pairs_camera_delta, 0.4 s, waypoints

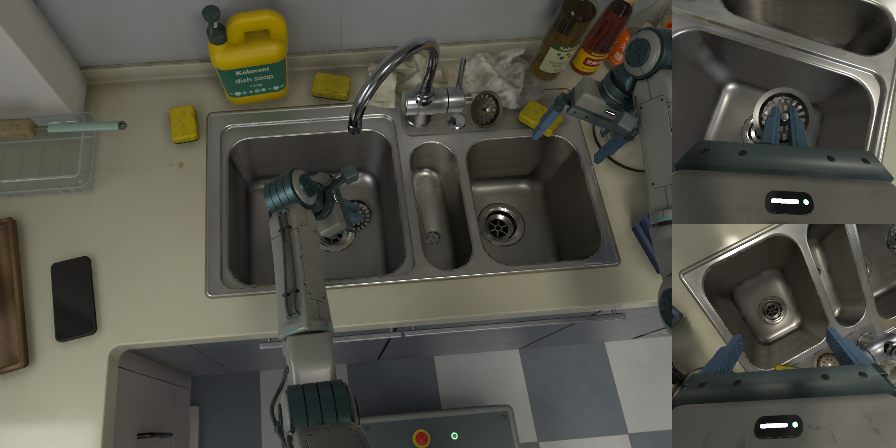R 414 -142 935, -24 49 84, -94 -34 -7, 110. L 37 -20 1046, 54 14 83, 30 89 -35, 10. Camera 1798, 0 -37 -93

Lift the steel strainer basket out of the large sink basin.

R: position x=-64 y=+107 z=+18 rotation rx=-16.6 ry=-4.0 rz=+26.2 | L: position x=+86 y=+55 z=-77 rotation rx=-0.3 ry=+3.7 rz=+8.8 grip=-10
